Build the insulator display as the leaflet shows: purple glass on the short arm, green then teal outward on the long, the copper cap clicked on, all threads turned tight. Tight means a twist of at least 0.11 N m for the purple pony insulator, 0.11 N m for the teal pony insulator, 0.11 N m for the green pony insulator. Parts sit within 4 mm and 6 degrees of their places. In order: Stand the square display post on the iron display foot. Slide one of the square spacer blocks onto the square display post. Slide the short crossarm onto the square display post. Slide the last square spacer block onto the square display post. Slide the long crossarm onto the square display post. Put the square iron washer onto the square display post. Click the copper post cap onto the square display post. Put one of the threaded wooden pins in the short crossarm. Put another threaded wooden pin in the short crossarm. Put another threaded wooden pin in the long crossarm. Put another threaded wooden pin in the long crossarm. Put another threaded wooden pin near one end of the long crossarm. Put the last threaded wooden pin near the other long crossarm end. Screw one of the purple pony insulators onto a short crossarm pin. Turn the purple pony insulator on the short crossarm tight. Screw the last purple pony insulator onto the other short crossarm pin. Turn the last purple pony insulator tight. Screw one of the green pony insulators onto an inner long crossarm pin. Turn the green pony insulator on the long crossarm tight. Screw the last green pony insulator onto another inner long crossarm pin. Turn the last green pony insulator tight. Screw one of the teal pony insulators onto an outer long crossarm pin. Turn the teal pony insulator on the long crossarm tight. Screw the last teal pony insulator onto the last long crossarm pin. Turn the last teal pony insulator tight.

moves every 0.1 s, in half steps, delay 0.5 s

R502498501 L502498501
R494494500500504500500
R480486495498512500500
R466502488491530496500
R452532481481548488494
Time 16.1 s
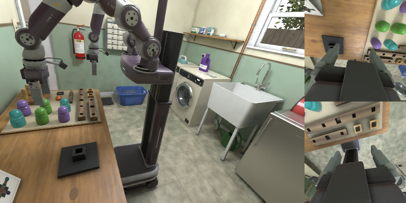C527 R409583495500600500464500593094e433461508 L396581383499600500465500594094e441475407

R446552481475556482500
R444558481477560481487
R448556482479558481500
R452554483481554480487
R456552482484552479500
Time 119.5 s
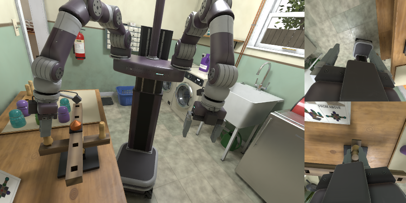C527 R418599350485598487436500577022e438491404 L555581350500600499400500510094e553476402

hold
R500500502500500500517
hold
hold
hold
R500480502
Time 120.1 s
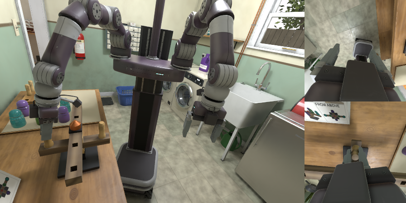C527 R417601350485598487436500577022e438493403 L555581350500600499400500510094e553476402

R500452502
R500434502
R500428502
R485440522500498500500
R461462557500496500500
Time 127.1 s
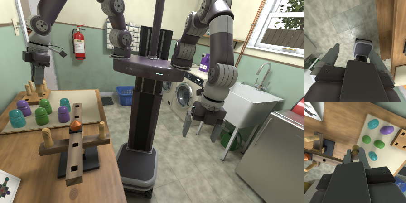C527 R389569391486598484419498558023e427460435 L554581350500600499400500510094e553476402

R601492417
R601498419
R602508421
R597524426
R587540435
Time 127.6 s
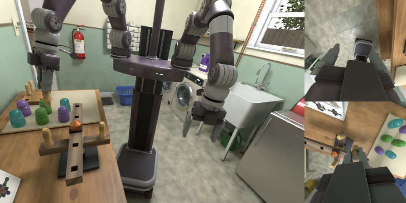C527 R417564364487598484418499558023e441462424 L554581350500600499400500510094e553476402

R561552456
R533552477
R515532494
R504510501
hold
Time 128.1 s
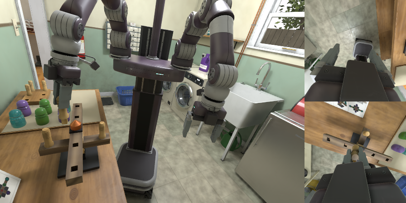C527 R441567345487598484418499558023e454474411 L555581350500600499400500510094e553476402

hold
R500508500500500502500
R500516498
R500518498
R498518500
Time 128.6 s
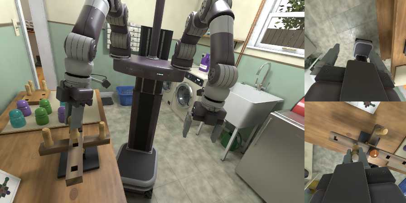C527 R448576340488598483418500558023e456479407 L555581350500600499400500510094e553476402

R499510502498502500500
hold
hold
hold
R500512502
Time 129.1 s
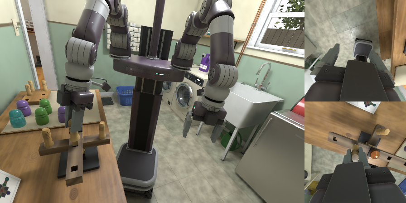C527 R448580340487598483418499558023e456482405 L555581350500600499400500510094e553476402

R500526502
R499524502
R499514502
hold
R500500502
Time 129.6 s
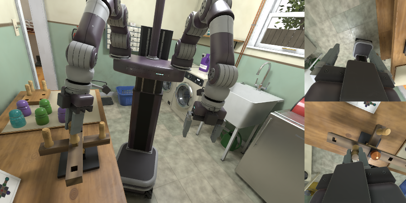C527 R448581340487598483419499558023e456483405 L555581350500600499400500510094e553476402

hold
hold
hold
hold
R499500502
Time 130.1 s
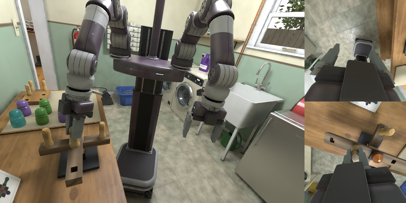C527 R448586340487598483419499558023e456486404 L555581350500600499400500510094e553476402

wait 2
R499500502500500500517
hold
R499498502
hold
R501492504
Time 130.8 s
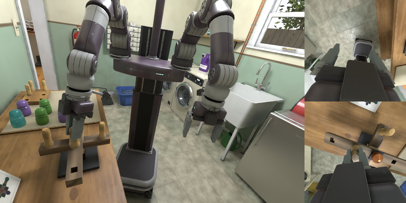C527 R448586340487598483419499558023e456486404 L555581350500600499400500510094e553476402

R500468502
R500440502
R499426502
R492430510
R462454536500506500500
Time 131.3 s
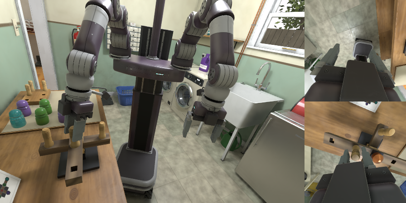C527 R448586340487598483419499558040e456486404 L555581350500600499400500510094e553476402

R428484567502512500500
R410506584502514500500
R406516587502516500500
R406520587502516500500
R408520587502516500500
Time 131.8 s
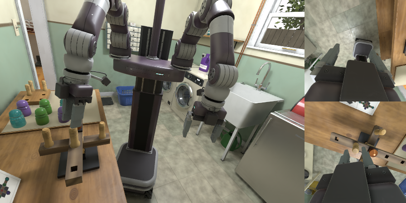C527 R446571341487598482419499559040e454474410 L555581350500600499400500510094e553476402

R409522589502516500500
R408524587500516502500
R406524587500516502500
R407524589502514501500
R409524589502514500500
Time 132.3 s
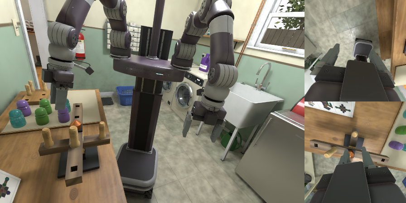C527 R419574366486598486429500571040e441467420 L555581350500600499400500510094e553476402

R408524587500516498500
R408524587498516499500
R409526589498514500500
R409526589500514502500
R409526589503516503500
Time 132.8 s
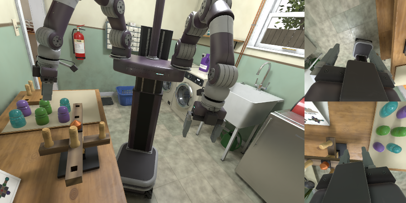C527 R394581389485598488440501580040e425467429 L554581350500600499400500510094e553476402

R409524589503516503500
R407526589503516503503
R409526589503516503500
R411526588503516503500
R411526588503516503500
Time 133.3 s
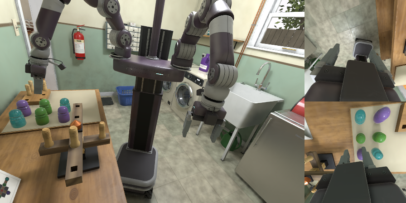C527 R371588410485598489450502587040e408473440 L554581350500600499400500510094e553476402

R409526589501516504500
R411526588501516504500
R411526588500516502500
R412524586500514502500
R419524580501514504500
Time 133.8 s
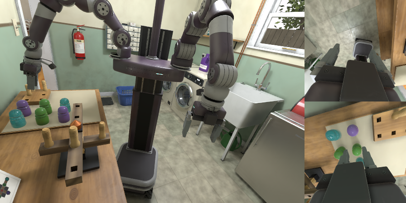C527 R343596436482598493465500594043e392484453 L554581350500600499400500510094e553476402

R432520567501512504500
R451514551501508504500
R474506529
R492500510500502502500
hold
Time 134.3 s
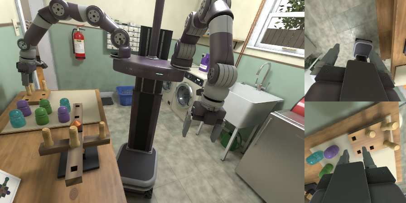C527 R320603456481598496478500597043e381501466 L554581351500600499400500510094e553476401

hold
hold
hold
R500522502
R500544502
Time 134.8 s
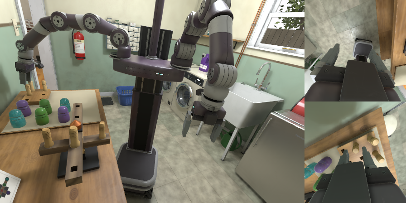C527 R311606465480598497483500599043e379509470 L554581350500600499400500510094e553476401

R500550502
R500544502
R502524501
hold
hold
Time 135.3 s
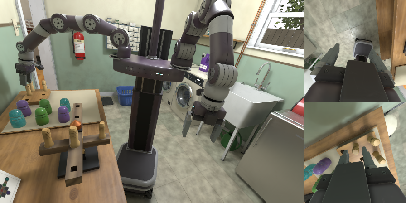C527 R310612465480598497483499599043e378514470 L554581350500600499400500510094e553476401

hold
hold
hold
hold
hold
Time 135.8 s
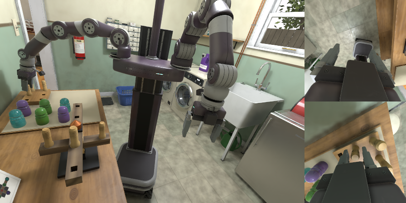C527 R311617465480598497483499599043e378519470 L554581350500600499400500510094e553476401

hold
R502496501500500502460
R502496501500500502460
R502498501498500500460
R504498501498500500490
R502482501500500500490
R502456501500500500490
R502434501
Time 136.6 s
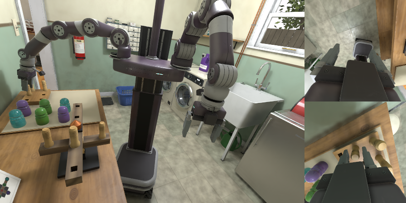C527 R310617465479598497483499599022e378519470 L554581350500600499400500510094e553476401

R503426503
R516430488501500498500
R537438458
R557446432
R575456419
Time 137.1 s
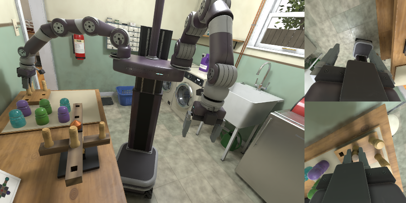C527 R310609465478598497483500599022e379511470 L554581350500600499400500510094e553476401

R582464416
R586470415
R586472416
R588472416
R591474417
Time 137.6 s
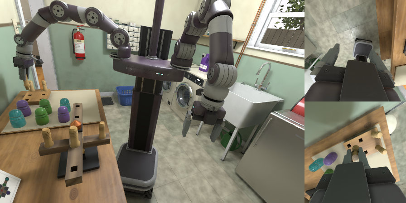C527 R319595454478598498483499599022e385491462 L554581350500600499400500510094e553476401

R594476423
R596476424
R597476426
R599476428498502500500
R602478431
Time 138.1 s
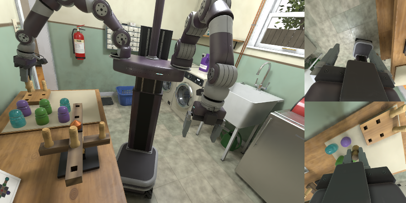C527 R346586429478598497483499599022e399476449 L554581350500600499400500510094e553476402

R605480432
R603482435
R606482436
R607484440
R610484444
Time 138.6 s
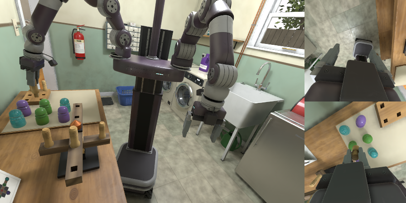C527 R370581410478597497484499599022e416468438 L554581350500600499400500510094e553476402

R612486445
R611490449
R612494451
R596502462
R571512472
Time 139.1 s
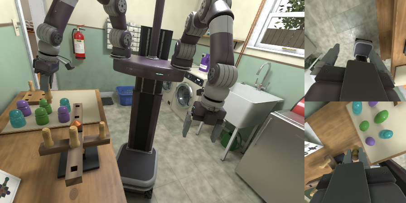C527 R401575391477597497484500599022e434464431 L554581350500600499400500510094e553476402

R545512482
R519506493
R504500501
hold
hold
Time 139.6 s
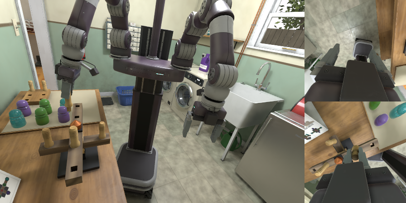C527 R426575381477597497484499599022e448465425 L555581350500600499400500510094e553476402

R501506504
R503514505498500500500
R503516505
R501516504
R500510502
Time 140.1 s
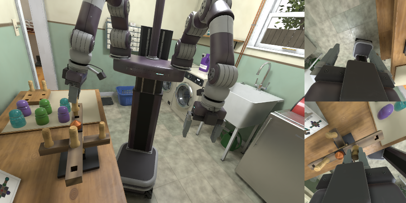C527 R430576379478598496484500599022e449466425 L555581350500600499400500510094e553476402

hold
hold
hold
hold
hold
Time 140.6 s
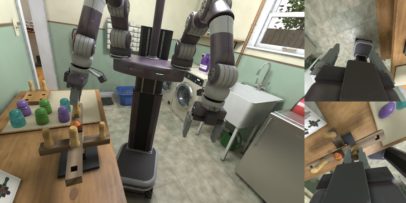C527 R431580380478598496484501599022e449468423 L555581350500600499400500510094e553476402

R499500502
hold
R499498502
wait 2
R499512502
R499526502
R500524502
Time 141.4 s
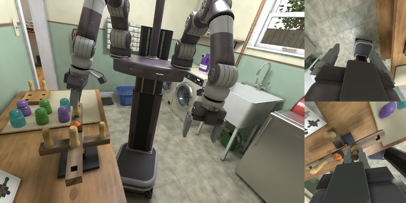C527 R431581380478598496484501599022e449468423 L555581350500600499400500510094e553476402

R500516502
hold
hold
hold
hold
R499500502500500500517
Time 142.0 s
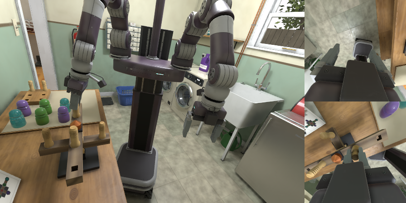C527 R431585380478598496484501599022e449472421 L555581350500600499400500510094e553476402

hold
hold
hold
R500492502
R500466502
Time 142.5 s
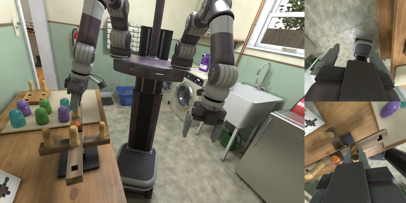C527 R430586380478598496484501599031e449472421 L555581350500600499400500510094e553476402

R500440502
R501428504
R497430511
R467458541509498494500
R434490574516496490500
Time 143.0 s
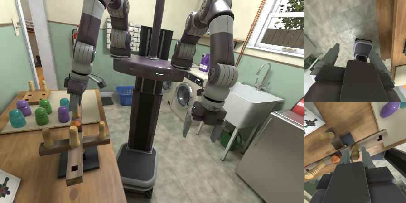C527 R430581379478597495484501599039e449470422 L555581350500600499400500510094e553476402

R419512588516496488500
R416520593513496484500
R417524595509494485500
R418526593505494486500
R420528590498494484500
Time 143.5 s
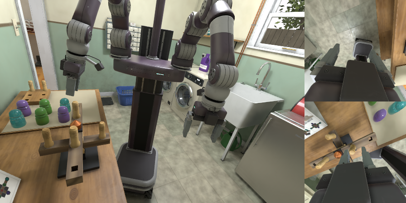C527 R421570390483599502481495598039e445460431 L555581350500600499400500510094e553476402

R418528591494494485500
R416530591494494491500
R415530589494494500500
R415530587495494503500
R417530589495494505500
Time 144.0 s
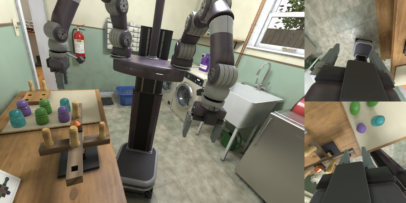C527 R398578414499600504475496597039e427461439 L555581350500600499400500510094e553476402

R415530587490494509500
R413532588484494510503
R411532590485494514500
R411530590490494517500
R411530590493496520500
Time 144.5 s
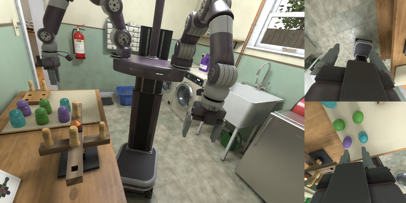C527 R376585435501600498470502595039e408468452 L554581350500600499400500510094e553476402

R411532590495496522500
R411530590498496525500
R411530590499496527500
R415530589501496527500
R418528584502496524500
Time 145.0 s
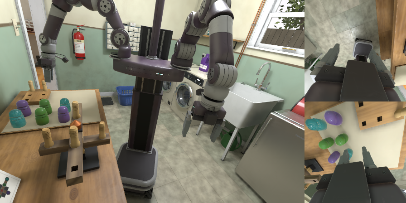C527 R349595461488598484464510593042e396480470 L554581351500600499400500510094e553476401

R431520571501498522500
R450514554502500518500
R476508529502500510500
R494500510
hold
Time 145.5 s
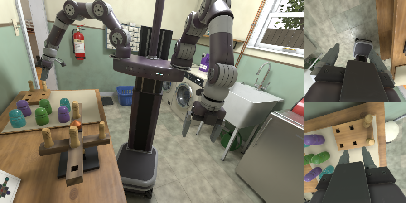C527 R327603482471594482458504591042e389497485 L554581351500600499400500510094e553476401

hold
R500500502500500502500
hold
R504510499
R508532498502500500500
